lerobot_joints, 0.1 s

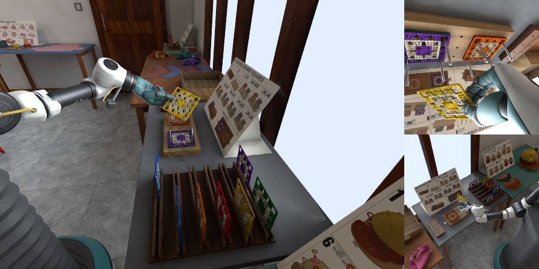R joints 20 -3 67 -54 -52 -67, 567 -359 164, 32 -94 -6, 57 25 -79, 1, tips 15 38 124, 23 54 125, 6 54 125, -10 42 56, -22 42 51. Torso joints 444. Base. Camera -1 -700 445, 78 29 -56, 37 -93 3
{"j1.pos": 20.0, "j2.pos": -2.8, "j3.pos": 66.6, "j4.pos": -54.5, "j5.pos": -51.8, "j6.pos": -66.9, "grip.pos": 1, "thumb_x.pos": 14.9, "thumb_y.pos": 37.8, "thumb_z.pos": 124.1, "index_x.pos": 23.1, "index_y.pos": 54.3, "index_z.pos": 125.3, "middle_x.pos": 6.1, "middle_y.pos": 54.0, "middle_z.pos": 125.3, "ring_x.pos": -10.1, "ring_y.pos": 42.2, "ring_z.pos": 56.2, "little_x.pos": -22.0, "little_y.pos": 42.1, "little_z.pos": 50.9, "t1.pos": 444.3, "forward.pos": 0.0, "left.pos": 0.0, "turn_left.pos": 0.0}

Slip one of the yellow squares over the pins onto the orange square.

{"j1.pos": 23.3, "j2.pos": -4.6, "j3.pos": 60.9, "j4.pos": -51.5, "j5.pos": -49.1, "j6.pos": -85.5, "grip.pos": 0, "thumb_x.pos": 16.1, "thumb_y.pos": 51.1, "thumb_z.pos": 119.5, "index_x.pos": 22.0, "index_y.pos": 49.0, "index_z.pos": 123.4, "middle_x.pos": 5.6, "middle_y.pos": 47.7, "middle_z.pos": 122.3, "ring_x.pos": -10.3, "ring_y.pos": 42.4, "ring_z.pos": 56.1, "little_x.pos": -21.4, "little_y.pos": 41.7, "little_z.pos": 51.2, "t1.pos": 444.3, "forward.pos": 0.0, "left.pos": 0.0, "turn_left.pos": 0.0}
